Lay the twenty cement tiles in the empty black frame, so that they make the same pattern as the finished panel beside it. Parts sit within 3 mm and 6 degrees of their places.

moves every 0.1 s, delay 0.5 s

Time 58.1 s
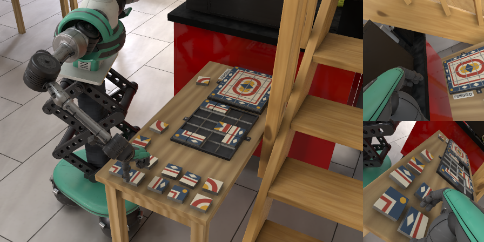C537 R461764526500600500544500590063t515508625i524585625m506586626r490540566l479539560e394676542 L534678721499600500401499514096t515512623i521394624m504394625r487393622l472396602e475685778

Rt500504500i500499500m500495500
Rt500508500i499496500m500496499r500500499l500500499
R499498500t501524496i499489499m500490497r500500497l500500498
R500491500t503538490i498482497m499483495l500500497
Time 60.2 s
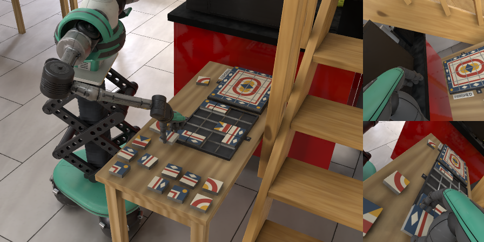C537 R496758579499600500545500589051t515513624i524579625m506579625r490543556l478541551e410685540 L534678721499600500401499514096t515512623i521394624m504394625r487393622l472396602e475685778

R519506528t501522496i499488498m500489497
R512506518t501520497i500489499m500490498
R505504508t501519497i500490499
hold
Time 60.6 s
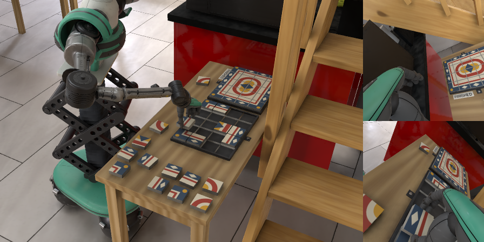C537 R509759599499600501546500589050t515514624i523579625m506579625r490543556l478541551e429693543 L534678721499600500401499514096t515512623i521394624m504394625r487393622l472396602e475685778

hold
R500499499t501520497
Rt501522497i499489499m500489498
Rt501522496i499489498
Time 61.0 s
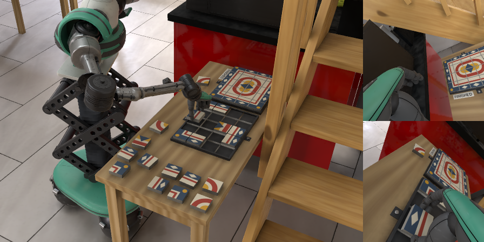C537 R516761610499600501546500589051t515513624i524579625m506579625r490543556l478541551e437697546 L534678721499600500401499514096t515512623i521394624m504394625r487393622l472396602e475685778

hold
Rm499489497
hold
hold
R500501501499502499500t502524496i499488499
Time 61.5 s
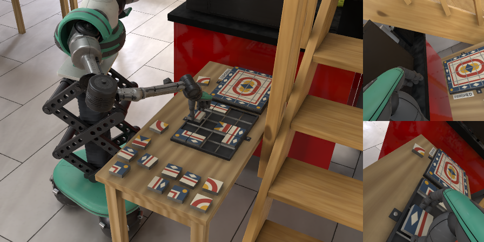C537 R516761610500600501546499589051t515513624i524579626m507579626r490543556l478541551e437697546 L534678721499600500401499514096t515512623i521394624m504394625r487393622l472396602e475685778

R500504501t502525495m500488497
R500507501499502500500
R500509500t502524496
R500510500
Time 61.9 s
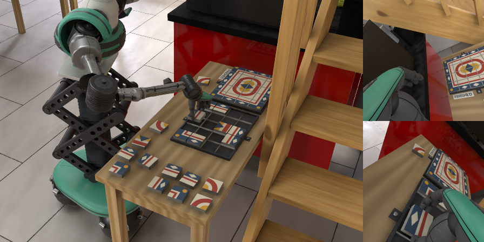C537 R516761610500600501546499589051t515513624i524579625m506579625r490543556l478541551e437697546 L534678721499600500401499514096t515512623i521394624m504394625r487393622l472396602e475685778

R499509500t502522496i498489498m499489497
Rt502521497m499490498
R500501500t502520497i499490498
Rt502521497
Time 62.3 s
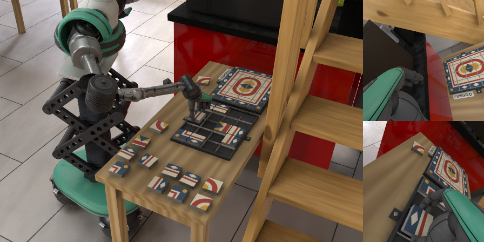C537 R516763610500600500548500588051t515513624i524579626m507579625r490543556l478541551e437698546 L534678721499600500401499514096t515512623i521394624m504394625r487393622l472396602e475685778

Rt502523496i499489498
R500500500t501518497i499492499m500492498
Rt500506500i500497500m500497500
R500501500t500499500i500501500m500501500
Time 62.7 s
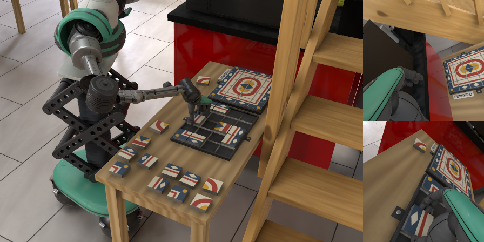C537 R516766610500600500548500588051t515513624i523579625m506579626r490543556l478541551e437699547 L534678721499600500401499514096t515512623i521394624m504394625r487393622l472396602e475685778

Rt500499500i500501500m500501500
R500499500t500499500i500502500m500502500
R499491500t500498500i500502500m500502500
R499483498t500495500i500505500m500505500r500499501l500499501
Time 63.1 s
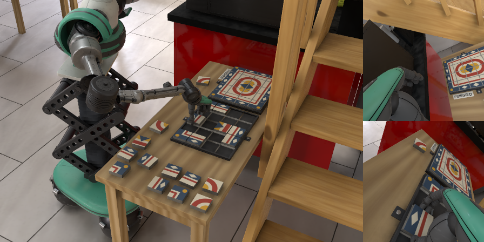C537 R516767610500600500548500588052t515512624i524579625m506579626r490543556l478541551e437699547 L534678721499600500401499514096t515512623i521394624m504394625r487393622l472396602e475685778

R497479492t500497500r500498504l500499504
R494481484500499500500t500499500l500499503
R489486467r500497504l501499506
R485491452500498500500r500499505
R482495442
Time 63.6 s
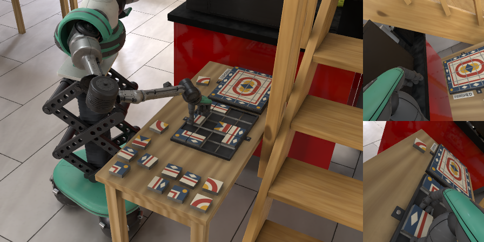C537 R516764610500600500548500588059t515509624i524582625m506582626r490543557l478541552e436698546 L534678721499600500401499514096t515512623i521394624m504394625r487393622l472396602e475685778

R481498440501498501500r500501503l500500502
R480500440501498501500
R481501440r500500502
R480503440500498500500
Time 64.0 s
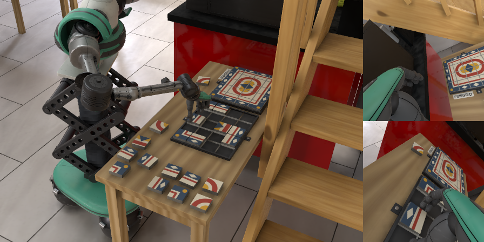C537 R513758601500600499548500588063t515508624i524585625m506585626r490540561l479540557e428694543 L534678721499600500401499514096t515512623i521394624m504394625r487393622l472396602e475685778

R480505440
R481507440499498501500
R481508441499498501500
R483508448
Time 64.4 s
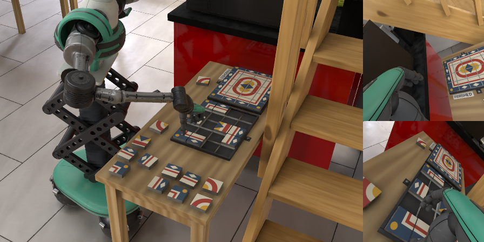C537 R506757576500600501545499589063t515508624i524585625m506585626r490540565l479539559e417689541 L534678721499600500401499514096t515512623i521394624m504394625r487393622l472396602e475685778

R486507457500499500500
R491507470
R494507481
R497504491
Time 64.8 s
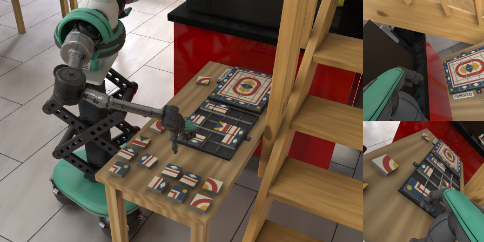C537 R498760549500600500543500590063t515508624i524585625m506585626r491540566l479539560e413687540 L534678721499600500401499514096t515512623i521394624m504394625r487393622l472396602e475685778

hold
hold
hold
R500503501500499500500
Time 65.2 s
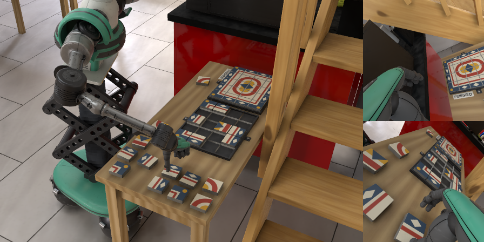C537 R494763535500600501542499591063t515508624i524585625m506585626r491540566l479539560e414689540 L534678721499600500401499514096t515512623i521394624m504394625r487393622l472396602e475685778

R500506501
R500510501
R500511500t500503500i500497500m500497500
R500509500t500505500i500495500m500495500
R500505500i500495500m500495500
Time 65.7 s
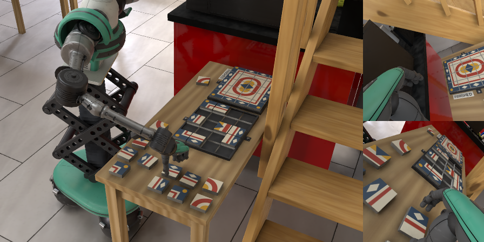C537 R494763534500600500542500591063t515508624i524585625m506585626r491540566l479539560e415689540 L534678721499600500401499514096t515512623i521394624m504394625r487393622l472396602e475685778

Rt500504500i500495500m500494500
Rt500499500i500496500
R500499500t501514498i499493499m500493498r500500498l500500499
R500497500t502531494i499487498m500487496r500500497l500500497
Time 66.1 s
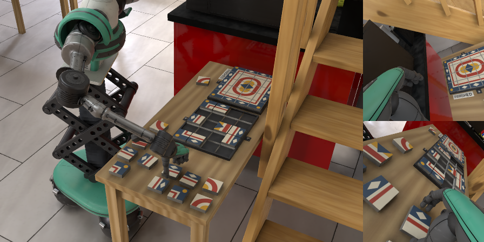C537 R494768534500600501541500591058t515510624i524583625m506583626r491540566l479539560e416690541 L534678721499600500401499514096t515512623i521394624m504394625r487393622l472396602e475685778

R500491500t504543488i498482497m500482494l501500497
R500483501500499500500r500500497
R501480506499496500500t503539489i498480496m499480494r500500497l501501498
R503481514500491500500t502535491i499482497m499482495l500500498
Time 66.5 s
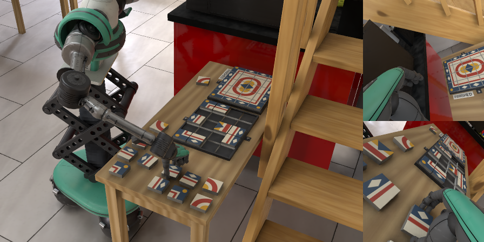C537 R494768534500600500541500591053t515511624i524579625m506579626r491540566l479539559e416691541 L534678721499600500401499514096t515512623i521394624m504394625r487393622l472396602e475685778

R508483528500481500500t501529494i499485498m499485497r499500497l500500498
R512486540500472500500t501522496i499489498m500489497l500500498
R513492548500467501500t501516498i499492499m500491498r500500497l500501498
R514496549500466501500t501512499i500493500m500493499r500501497l500501498
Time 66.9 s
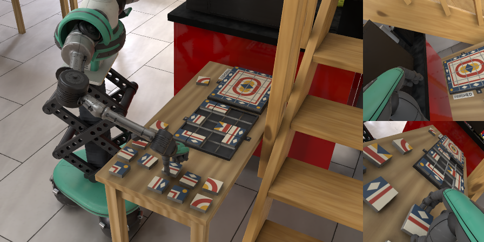C537 R494763535500600500539500592050t515514624i524579625m506579625r491540562l479540556e415689540 L534678721499600500401499514096t515512623i521394624m504394625r487393622l472396602e475685778

R514499550500466500500t500510499i500495500m500495499l500501498
R514500550501466500500t501514498i500493499m500493498e536512511
R513499550501465500500t501521497i499490499m500490498r500502499l500501499e538510513
R513499550500465500500t502527495i499487498m499487497e540510516
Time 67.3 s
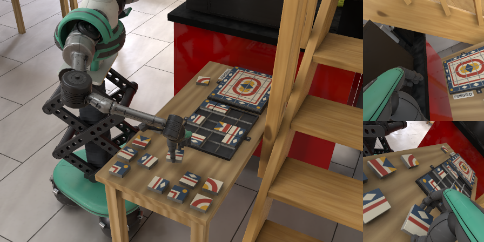C537 R497758549500600500506500600051t515513624i524579625m506579625r490540559l479540553e421691541 L534678721499600500401499514096t515512623i521394624m504394625r487393622l472396602e475685778

R513502550500466500500t502530494i498486498m499486497e541512520
R514503549500467500500r499501499e541511524
R512505543500470501500t502528495i499487498e538509525
R510506536500475500500t502527495m500487497
